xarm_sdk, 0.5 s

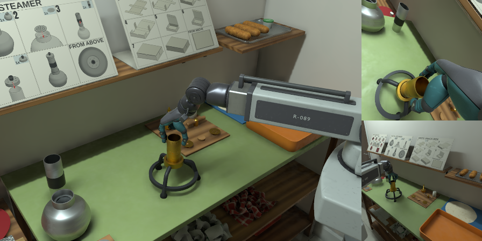R 633 138 983, -13 -8 -99, 98 11 -14, 59, tips 15 10 122, 23 84 123, 6 85 123, -8 31 78, -18 32 71. Base. Camera 21 998 1709, 48 -71 -52, -82 -58 3
arm.set_servo_cartesian([632.8, 137.9, 983.3, -172.2, 3.8, 97.1])
arm.set_gripper_position(542)
arm.move_thumb(15.0, 10.2, 122.1)
arm.move_index(23.3, 84.4, 123.1)
arm.move_middle(6.1, 84.5, 123.2)
arm.move_ring(-8.4, 31.2, 78.4)
arm.move_little(-18.4, 32.1, 70.6)
base.move(0.0, 0.0, 0.0)

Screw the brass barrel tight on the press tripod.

arm.set_servo_cartesian([633.0, 139.1, 983.7, -172.9, 3.3, 152.8])
arm.set_gripper_position(543)
arm.move_thumb(14.9, 9.9, 122.1)
arm.move_middle(6.1, 84.7, 123.2)
arm.move_ring(-8.4, 31.4, 77.4)
arm.move_little(-18.1, 32.3, 71.1)
base.move(0.0, -0.1, 0.0)
